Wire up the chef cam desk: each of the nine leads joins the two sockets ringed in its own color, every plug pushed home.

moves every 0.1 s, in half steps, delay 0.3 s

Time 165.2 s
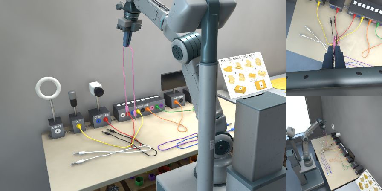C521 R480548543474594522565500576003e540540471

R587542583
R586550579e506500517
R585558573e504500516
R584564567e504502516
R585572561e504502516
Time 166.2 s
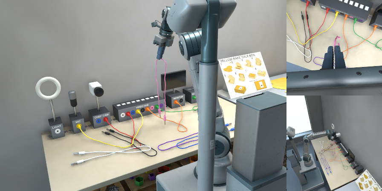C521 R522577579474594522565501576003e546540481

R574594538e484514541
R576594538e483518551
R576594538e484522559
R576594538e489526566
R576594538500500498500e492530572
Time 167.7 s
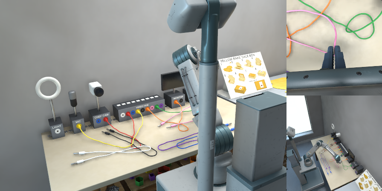C521 R582652609478596518565501576003e548567533

R544556522500500498500
R528540514
R519524507
R508512503
hold
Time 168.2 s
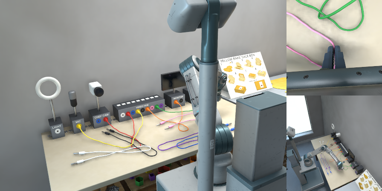C521 R597671616480597516565501576003e557581546

hold
hold
hold
R500500500500500500540
R500500500500500500540
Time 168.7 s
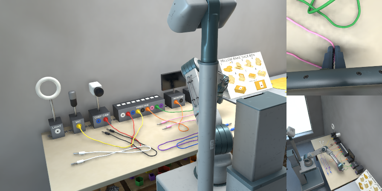C521 R599674617480597517565500576003e557582546

R500500500500500500520
hold
R500498500
R500486500
R500470500
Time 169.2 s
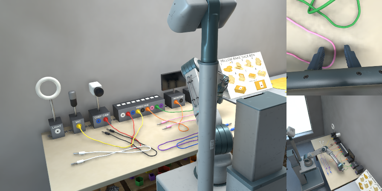C521 R599674617480597517565500576043e557582546

R498446500
R498428498
R489408495500496500500e490464473
R477398491502490502500e487460467
R445420484503474506500e482456462
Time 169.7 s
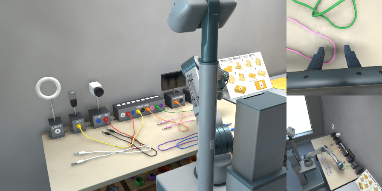C521 R598661617480597517565500576043e557577543

R417456471503458508500e480458460
R400484468505450509500e477464465
R396498466505446509500e477472469
R396502466504446512500e480480475
R396504464502446512500e481486480
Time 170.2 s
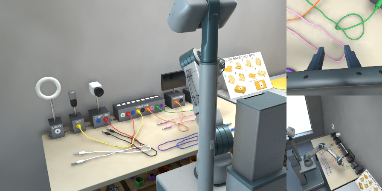C521 R580647611470595512538500593043e552566534

R398504464500446512500
R398504464500446512500
R398504466499448510500
R398502466497448510500e473502496
R404504467495452511500e472508500
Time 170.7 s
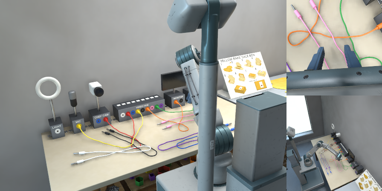C521 R555648602459591497494500600043e547562528

R415510472495460509500
R434520477497472507500
R453526482499484504500
R474524488500492502500
R489518493
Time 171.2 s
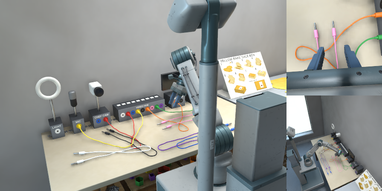C521 R531651594456587477455500589043e541564528

R496510499
hold
hold
hold
R498508498500502498478
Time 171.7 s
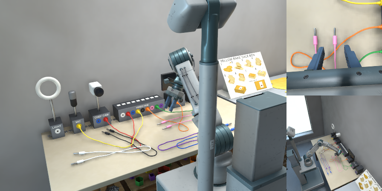C521 R528654593456587477453500588043e540565528

R495518497502502498500
R489530493503504493500
R485540492505506489500
R482550490506506487500e467506493
R482556490507506489500
R485550492503506493500
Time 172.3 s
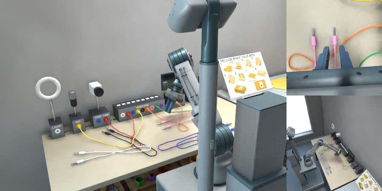C521 R526660591460589480455500589021e537565527

R489540493
R493528497
R496518499
hold
R500502500
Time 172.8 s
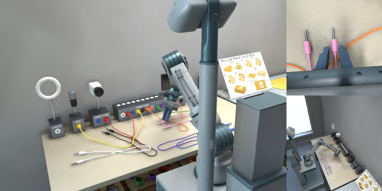C521 R522672590464592483458500591021e532568528

hold
hold
R495500497
R491500495
hold
hold
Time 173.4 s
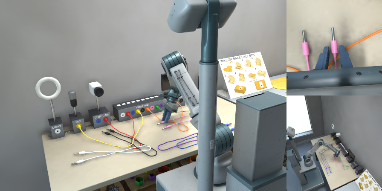C521 R522673589464592483459500591021e532568528

hold
R500500500500500500478
hold
hold
hold
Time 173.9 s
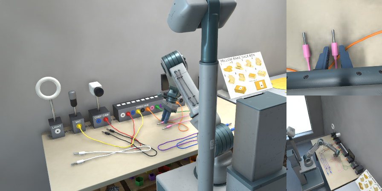C521 R521673589464592483459500591013e531568528

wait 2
R500486500
R500472500
R500458502500510500500
R499452504500524500500e498476472
R497454507500540500500
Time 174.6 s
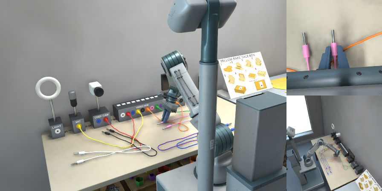C521 R521671589464592483458500591012e532566527

R493462509500550500500
R494468513500554502500
R494472515500554502500
R492474517500554502500
R491476521500556502500e484488470
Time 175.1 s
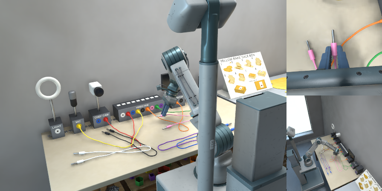C521 R520660591461592495488500599012e532559518

R490484526500556502500
R486494528500554500500
R488504528500554500500
R488512526500554502500
R490518526502556502500
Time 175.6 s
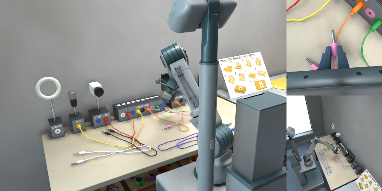C521 R518654597463591517543500590012e528557512

R490520526502554500500e454520490
R489518522500550500500e450524491
R489518522500544502500e457526494
R491518523502536502500
R490520526502524500500
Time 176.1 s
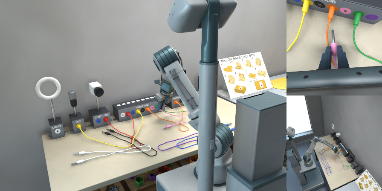C521 R514659604475591533581500559012e518561509

R489518522500512500500
R494514515
R497506508
hold
hold
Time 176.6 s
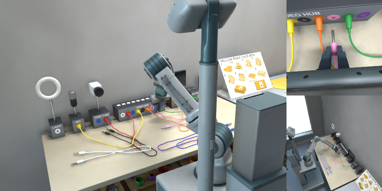C521 R512663609482591538591500543012e512567511

hold
R499500506
R498500512500502500500
R496500515
R494500515
R494498515502500500500
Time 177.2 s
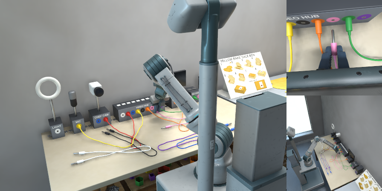C521 R512664611482591538591500542012e511568512

R496498513
R495500511
R495500511
R494500513
R492500517
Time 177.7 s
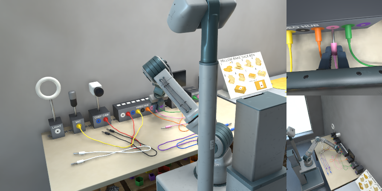C521 R510664614482590539591500542012e511570514

R491500521
R489500522
R488498526
R488500526
R486498528
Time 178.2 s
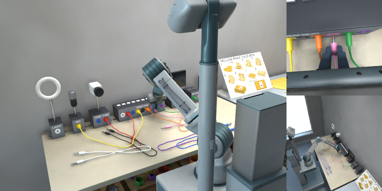C521 R508664619483591538591500542012e510574517

R484498533e494518513
R486500528
R491500520
R491500520
hold
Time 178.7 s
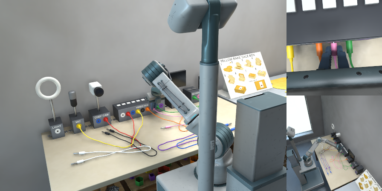C521 R507664622483592536591500542012e508577520

R494500513
R497500505
hold
R497500505
R497500505
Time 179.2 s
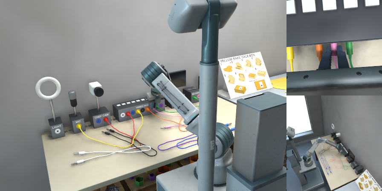C521 R507664622483591538591500542012e509577519

hold
R497500505502500502510
hold
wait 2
R502498498
R505488491
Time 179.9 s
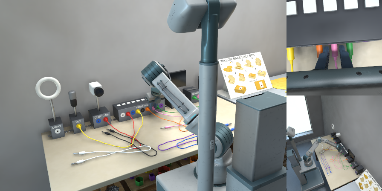C521 R506664623482591538591500542022e509576519

R509476480
R518460467500492500500
R524450458500480500500
R530454453500464500500e547444475
R532466455502450502500e559450488
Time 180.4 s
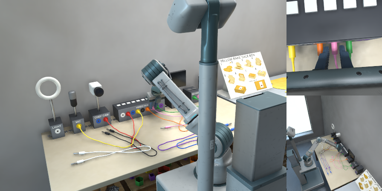C521 R508660620482590539590500543022e511571516

R532480457502442502500e563458499
R536484456502440502500e561466505
R536490454500440502500e556476508
R536494454500440502500e550484511
R536498454500440502500e542490514
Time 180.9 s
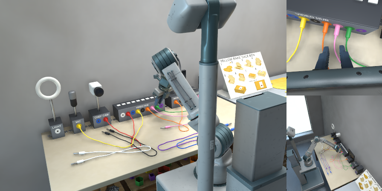C521 R516651608467590530566500575022e526559512

R536498454500440502500e536494515
R536500454500440502500e533498518
R536500454500440502500e529502518
R536498454498440502500e525504517
R536498454498440502500e523504517
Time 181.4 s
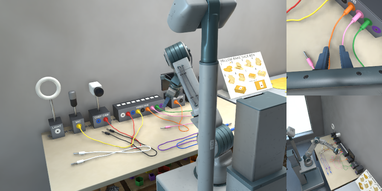C521 R526650595454588506512500599022e537556516

R534500457498444502500e518504514
R529502460498452502500e512504510
R517512465498462502500
R508524471500472502500
R501526482500482500500
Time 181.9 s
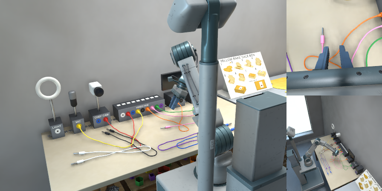C521 R535649583455587481462500592022e542556519

R497520490
hold
hold
R500500500
hold
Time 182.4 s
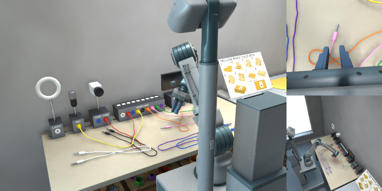C521 R536654579458587474449500586022e542558521

hold
R496506499500502500500
R491516495500508500500
R484530488502520498500
R480540485501532496500
R475546483501540496500
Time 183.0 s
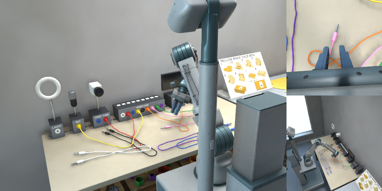C521 R535656578457587475451500587022e542558521

R476552485501540496500e480498487
R480548487501526496500e479504497
R485540492502512498500e485510506
R492530497
R496520499
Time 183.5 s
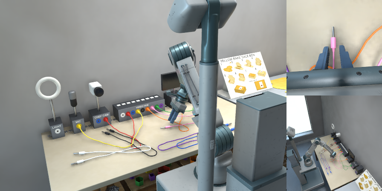C521 R528669574455589490479500598022e538557518

R498508500
hold
hold
R498502498
R496504499
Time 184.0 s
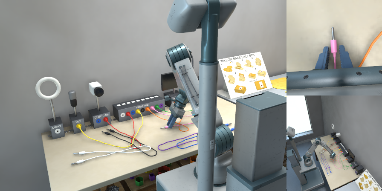C521 R527673574455589491480500598022e536558519

hold
R498500500
hold
hold
R500500500500500500478
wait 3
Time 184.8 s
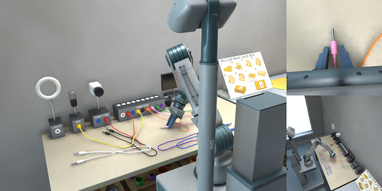C521 R527673574455589491480500598013e536558519

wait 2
R500486500
R502468502
R512444510500502500500
R526430525500508500500
R551424547502522502500
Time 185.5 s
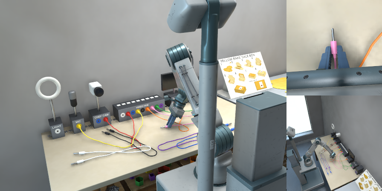C521 R527670574455589491480500598012e537557518

R574430566504538501500e526490496
R588444580504548501500e522500511
R593462588504554501500e520510525
R598480593506556501500e521518535
R600490595508556501500e520526542
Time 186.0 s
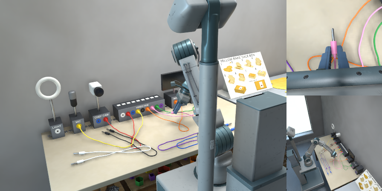C521 R544651590454589507510497599012e543553515

R602496595508554499500e519532546
R602500595508554497500e517536550
R602504595506556497500e516540552
R601510597506556497500e516548554
R600520595508556497500e514556557
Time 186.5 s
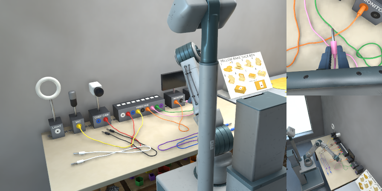C521 R571650615465588533557492582012e548561526

R596530591507554495500e514564559
R581538585505546495500e516568558
R564544578504534497500e518572554
R536544566504520497500
R510540553502510498500
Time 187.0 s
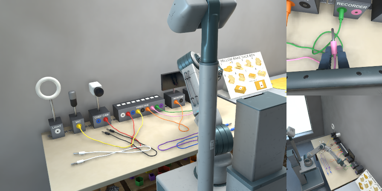C521 R593655636485587547586488550012e553576542

R495528535
R491518521
hold
hold
R500500500
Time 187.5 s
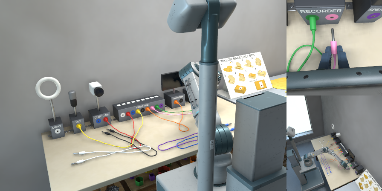C521 R597664649491587549590486541012e555588550

hold
hold
R499498504
R497498510
R494500515
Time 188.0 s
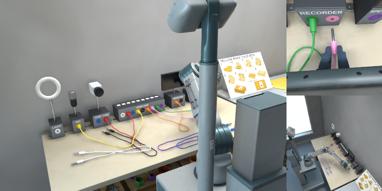C521 R597664649491586549590486541012e555589550

R494500517
R494500515502500502500
R496500513
R493498511
R493500511
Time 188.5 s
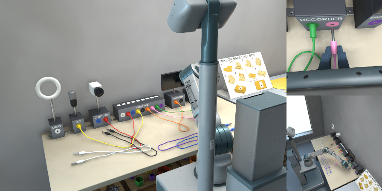C521 R596664653490586550590486541012e556591551

R494500513
R492500517
R489500520
R489500522
R488498526
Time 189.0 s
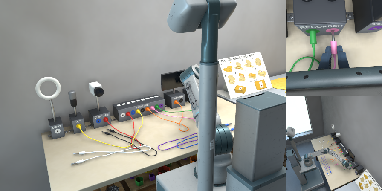C521 R594664656490586550590486541012e557594553

R488498526
R486500530
R482500533
R484502529
R485500524
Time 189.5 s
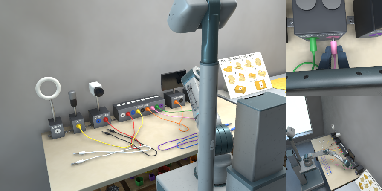C521 R593664660491587548590487541013e559598554

hold
hold
R492500513
R497500505
R496500503
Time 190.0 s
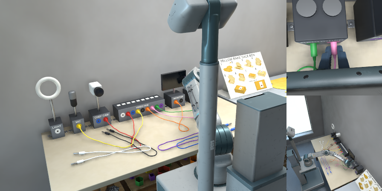C521 R592664661491588547590487541013e560600555

hold
R497500505
hold
R495500505502500502510
hold
R496500503
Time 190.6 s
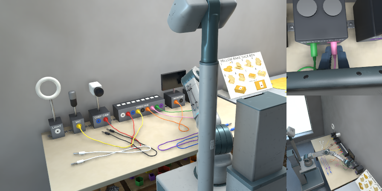C521 R592664661491587549590486541012e559598555

hold
R496500503
hold
R502498500500500500500
R503488493
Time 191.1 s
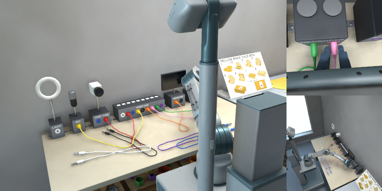C521 R591664662490586550590486541022e559598555

R501474482e484478490
R495458462
R482448444
R464450420496506499500
R449460400494510499500
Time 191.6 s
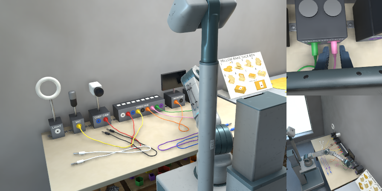C521 R591659658490586550590486541022e556593552

R438474392490516499500e412422424
R436482390488520500500e412438422
R432492391488522500500e416448419
R432496389486522500500e423456416
R432498389486524500500e427464415
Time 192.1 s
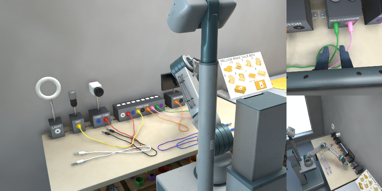C521 R580650635495588547593488534022e536572534

R430498391486524500500e431470413
R430498389486524502500e435476410
R430500389486522502500e439484410
R430500389486522502500e442490407
R430498389486524504500e446494405
